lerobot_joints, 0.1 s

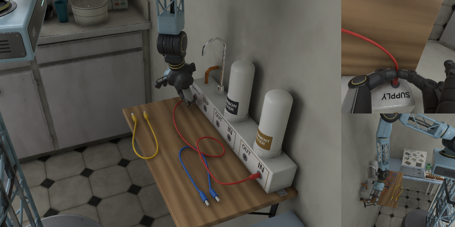R joints -27 68 -7 113 147 20 135, 605 230 911, 22 19 -96, -24 96 13, 0, tips 0 -15 159, 30 117 163, 0 5 162, -30 118 163. Torso joints 847. Camera 329 -821 1649, 16 78 -60, 98 -20 0
{"j1.pos": -26.7, "j2.pos": 68.0, "j3.pos": -7.0, "j4.pos": 113.0, "j5.pos": 147.4, "j6.pos": 20.2, "j7.pos": 134.5, "grip.pos": 0, "thumb_x.pos": 0.0, "thumb_y.pos": -15.1, "thumb_z.pos": 159.3, "index_x.pos": 30.3, "index_y.pos": 116.9, "index_z.pos": 162.9, "middle_x.pos": 0.0, "middle_y.pos": 5.5, "middle_z.pos": 161.7, "ring_x.pos": -30.3, "ring_y.pos": 117.7, "ring_z.pos": 162.7, "t1.pos": 847.4}

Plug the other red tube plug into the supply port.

{"j1.pos": -25.7, "j2.pos": 68.0, "j3.pos": -6.2, "j4.pos": 111.6, "j5.pos": 146.4, "j6.pos": 18.8, "j7.pos": 134.7, "grip.pos": 0, "thumb_x.pos": 0.0, "thumb_y.pos": -10.0, "thumb_z.pos": 156.5, "index_x.pos": 30.3, "index_y.pos": 117.1, "index_z.pos": 162.7, "middle_x.pos": 0.0, "middle_y.pos": -2.5, "middle_z.pos": 156.7, "ring_x.pos": -30.3, "ring_y.pos": 118.1, "ring_z.pos": 162.8, "t1.pos": 847.4}
